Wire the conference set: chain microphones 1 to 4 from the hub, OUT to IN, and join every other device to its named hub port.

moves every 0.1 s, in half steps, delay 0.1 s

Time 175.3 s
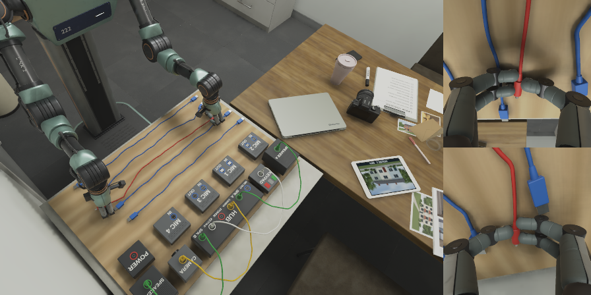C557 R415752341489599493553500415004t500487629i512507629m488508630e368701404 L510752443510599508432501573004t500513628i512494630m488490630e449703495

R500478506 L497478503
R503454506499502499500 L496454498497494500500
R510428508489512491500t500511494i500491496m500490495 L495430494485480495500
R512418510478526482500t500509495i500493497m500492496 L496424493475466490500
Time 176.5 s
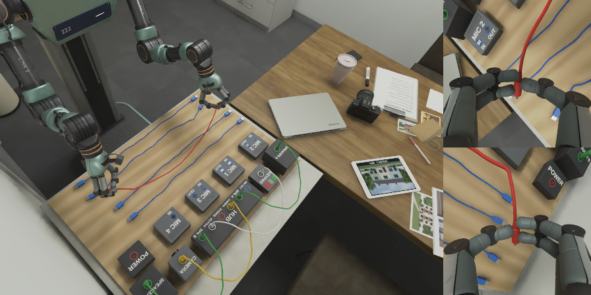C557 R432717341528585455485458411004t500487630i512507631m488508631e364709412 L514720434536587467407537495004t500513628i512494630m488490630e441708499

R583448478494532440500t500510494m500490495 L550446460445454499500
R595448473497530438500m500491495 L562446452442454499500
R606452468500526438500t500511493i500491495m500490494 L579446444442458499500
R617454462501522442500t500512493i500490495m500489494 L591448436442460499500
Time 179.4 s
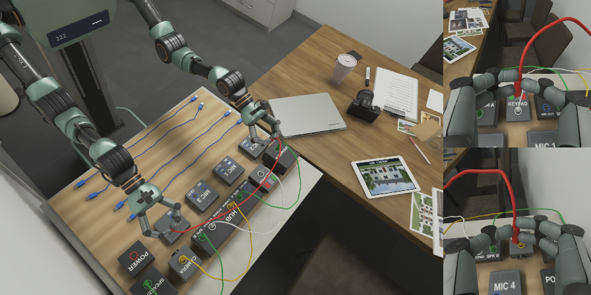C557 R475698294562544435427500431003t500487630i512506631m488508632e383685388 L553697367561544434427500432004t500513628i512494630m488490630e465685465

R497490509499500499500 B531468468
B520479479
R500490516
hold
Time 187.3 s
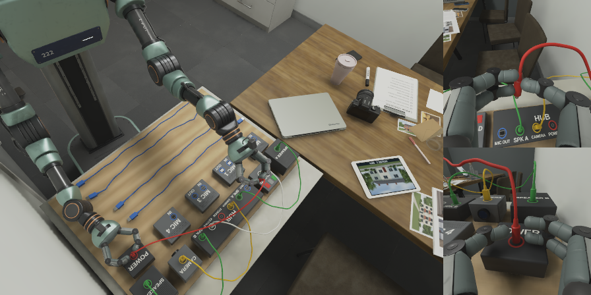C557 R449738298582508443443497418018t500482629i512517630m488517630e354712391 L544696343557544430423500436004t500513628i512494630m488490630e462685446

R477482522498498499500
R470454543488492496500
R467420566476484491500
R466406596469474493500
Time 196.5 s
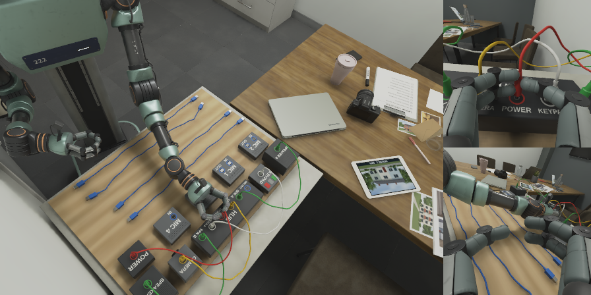C557 R416708379598516512517467407018t500482630i512517630m488517630e322721439 L520735331574510434434496425003t500513630i512495631m488491631e443708438

L498534503502502504500
L497540505503502506500
L497544505505502507500
L497544505
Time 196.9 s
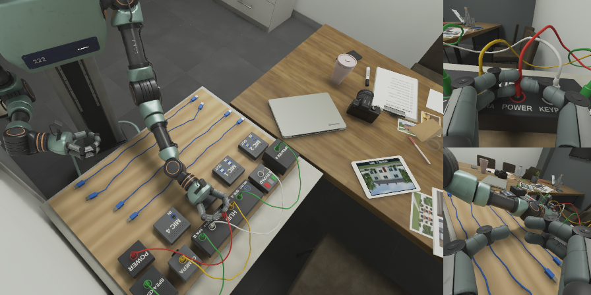C557 R415708379598516512517466407018t500482629i512517630m488517630e322721439 L520736331574509434434496425003t500513630i512495631m488491631e444707437

hold
L497536505
hold
hold
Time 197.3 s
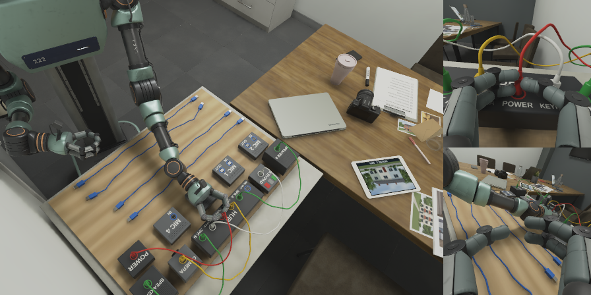C557 R415708379598516512517466407018t500482630i512517630m488517630e322721439 L520737331574510434434496425003t500513630i512494631m488491631e444707437

L495528504502502501500
L497520505
L497512505500500500500
L498504503498500499500
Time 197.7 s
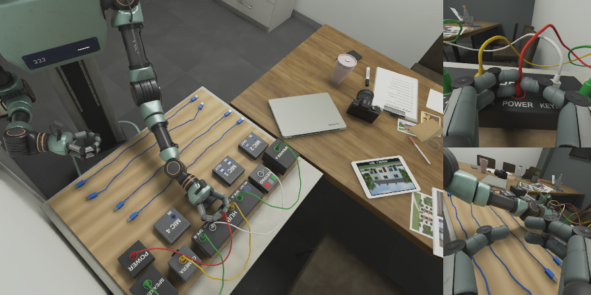C557 R416708379598516512517466407018t500482630i512517630m488517630e322721439 L520737330574510433433496426003t500513630i512495631m488491631e444707437

L498502503t500486490i500510492m500511492
L498500503t500496496i500499497m500500497
Lt500504499i500490499m500493499
Lt500505500i500489500m500492500
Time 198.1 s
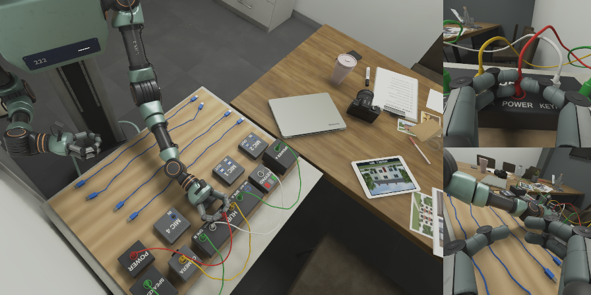C557 R416708378598516512517467407018t500482629i512517630m488517630e322721439 L520737330574509433433496426006t500513629i512491630m488489630e444708438

Lt500506501i500490501m500492501
Lt500503501m500493501
L495496509498500499500i500495501m500494501
L490492513
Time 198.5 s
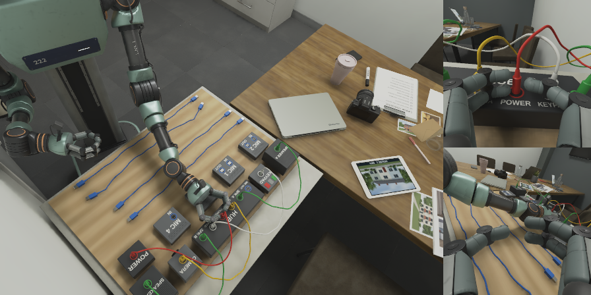C557 R416708379598516512517467407018t500482630i512517630m488517630e322721439 L519737331574508433433496426019t500518630i512483630m488482630e443708438

L483490518i500499501
L478482522499502497500t500499500i500501500m500500501
L472458532501510482500i500502500m500502500
L469432542504518465500m500503500
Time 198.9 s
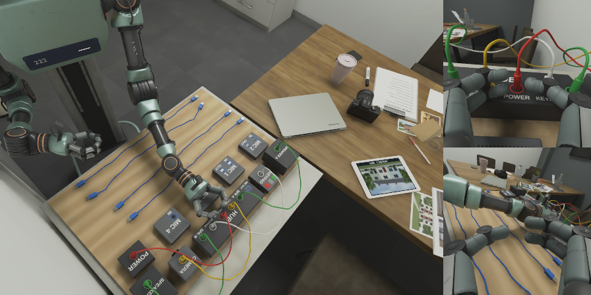C557 R416708379598516512517467407018t500482630i512517630m488517630e322721439 L516735334573507432432497426020t500518630i512482631m488481631e440711442

L473430547512528452500
L479444543521534448500
L484460539532538449500
L488466532537538452500
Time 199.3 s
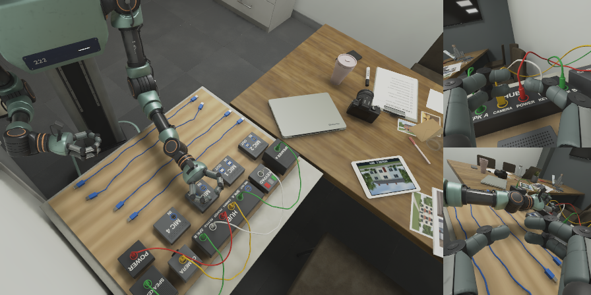C557 R416708379598516512517467407018t500482630i512517630m488517630e322721439 L510722343555495417422534447017t500518630i512483631m488483631e438719460

L488468528540540456500
L487470527541540457500
L486474524545540459500
L488480521547538463500
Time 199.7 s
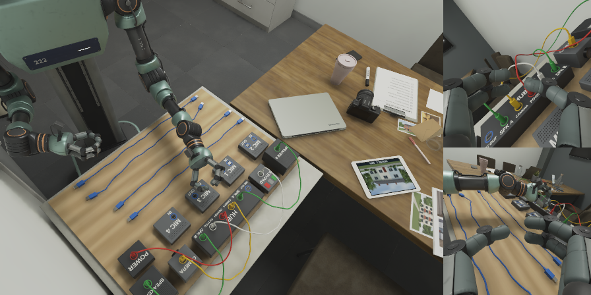C557 R416708379598516512517467407018t500482630i512517630m488517630e322721439 L507717347533506406426564478017t500518630i512483631m488483631e445720469

L490480522553536464500
L488482525554530467500
L482478531559526467500
L477482535560520468500
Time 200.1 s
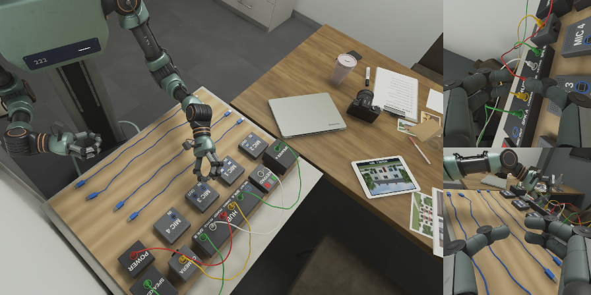C557 R416709379598516512517467407018t500482630i512517630m488517630e322721439 L504714353515540409447581526017t500518630i512483631m488483631e458716472

L470482543563514472500
L466486550562506478500
L463496555558496483500
L462508557554488490500
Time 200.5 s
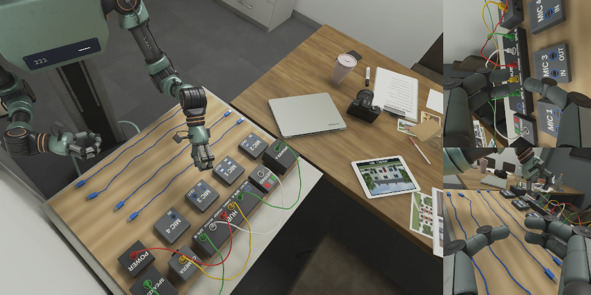C557 R416708379598516512517467407018t500482629i512517630m488517630e322721439 L499712361519567429462572558017t500518630i512483631m488483631e458715465

L467522545547484495500
L476530530537486501500
L486526515522490501500
hold
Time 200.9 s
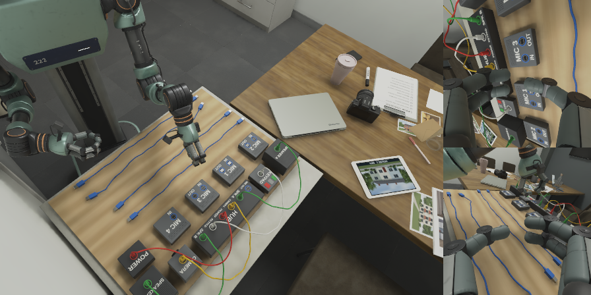C557 R416708379598516512517467407018t500482630i512517630m488517630e322721439 L494717370526584453458554573017t500518630i512483631m488483631e447715453

hold
hold
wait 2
L497500501
L497502501
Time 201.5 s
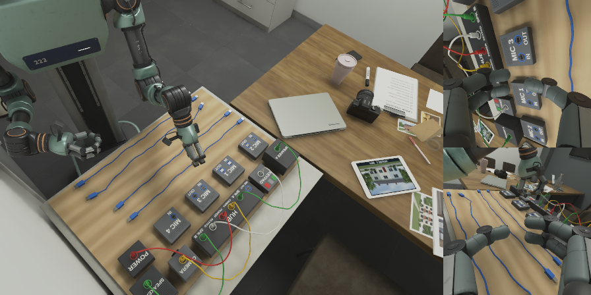C557 R416708379598516512517467407018t500482630i512517630m488517630e322721439 L494718370527585455457552573017t500518630i512483631m488483631e445715452

hold
hold
hold
B496499503
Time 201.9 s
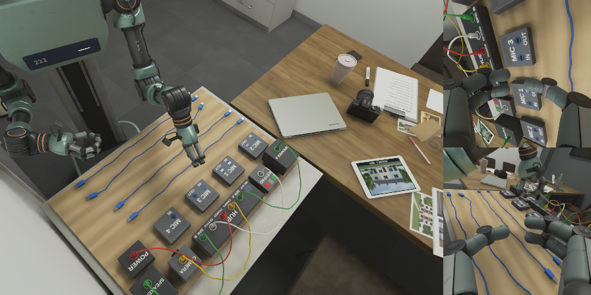C557 R416708379598516512517467407018t500482630i512517630m488517630e322721439 L494719370527585455457552573017t500518630i512483631m488483631e444715452

B486498513
B472495527
B457492541
B445489551
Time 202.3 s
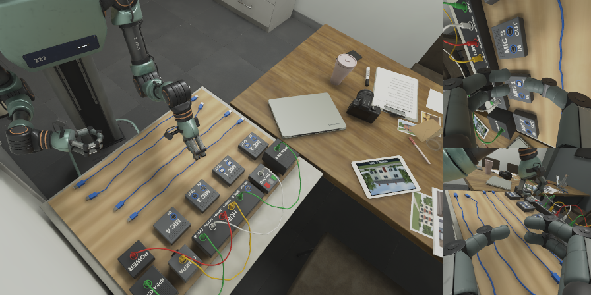C557 R416709386597516517522467408018t500482629i512517630m488517630e320721441 L494719381529585457453552571017t500518630i512483631m488483631e442715458

B438488558
B438487559
B443488555
B450489548
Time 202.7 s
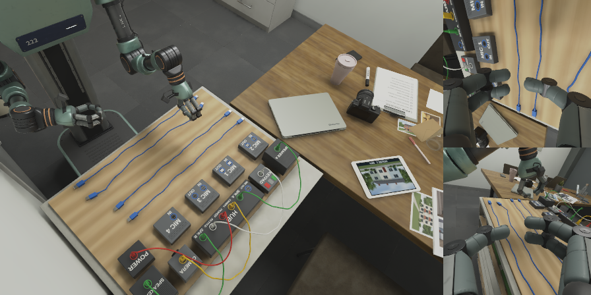C557 R409708417593516534538466414018t500482630i512517630m488517630e305721454 L487718427537585462441553561017t500518630i512483631m488483631e421715494

B460492538
B475495524
B490499511
hold
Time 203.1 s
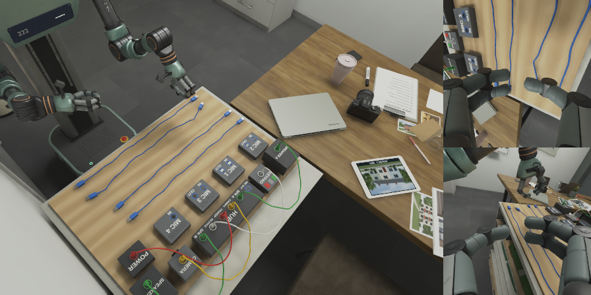C557 R404708429590516541544466417018t500482630i512517630m488517630e298721457 L481718445540585465437553557017t500518630i512483631m488483631e411715506

hold
hold
hold
hold
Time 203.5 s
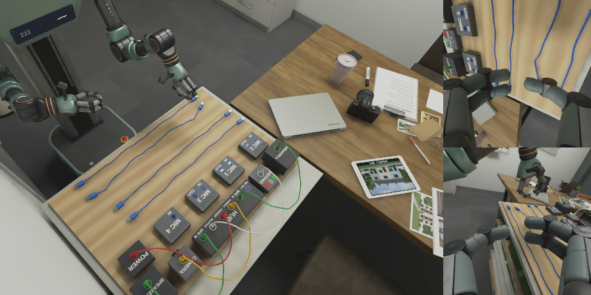C557 R406709428590516541544467417018t500482630i512517630m488517630e298721457 L483719444539585465437552557017t500518630i512483631m488483631e411715507

hold
hold
hold
hold
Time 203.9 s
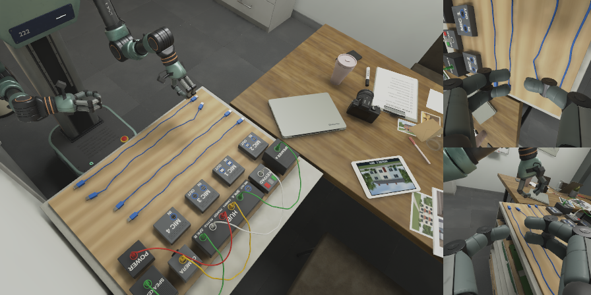C557 R406709429590516541544467417018t500482630i512517630m488517630e298721458 L482719444539585465437552557017t500518630i512483631m488483631e411715507

R499500496497500500500t500499500i500501500m500501500 L500498503t500501500i500499500m500499500
R497508467481502506500t500497500i500503500m500503500 L507506510504498502500t500504500i500497500m500497500
R498518432464502514500 L516516521508496503500
R498528397449502522500 L523524528512492505500
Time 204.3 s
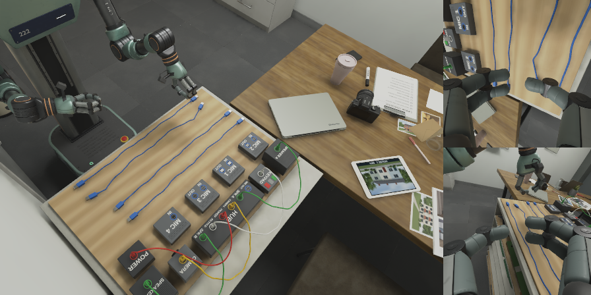C557 R406710424589522539545461419021t500480629i512519630m488519630e298721455 L483720445539586467436551557021t500520630i512482631m488482631e411715507

R498536378446504527500 L527528530517490507500
R497538371447504537500 L528530531518488511500i500499500
R498540370452506546500 L529534533520486517500
R500542368463510558500 L529538533522482521500
